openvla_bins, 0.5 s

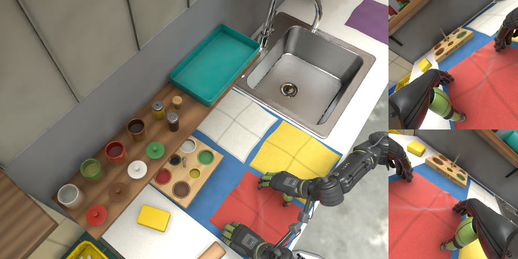R 272 227 1029, -10 51 85, -78 -57 25, 85, tips 15 -3 125, 21 97 125, 5 98 126, -13 97 122, -27 96 106. L 158 349 963, 2 40 92, 78 57 -27, 85, tips 15 3 125, 21 -97 125, 4 -97 125, -13 -98 122, -27 -96 106. Base. Camera 1038, 0 -48 -88

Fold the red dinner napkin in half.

128 133 138 126 128 128 228 128 128 128 128 128 128 128 128 128 128 128 128 128 128 128 129 132 136 128 130 127 226 128 128 128 128 128 128 128 128 128 128 128 128 128 128 128 128 128 128
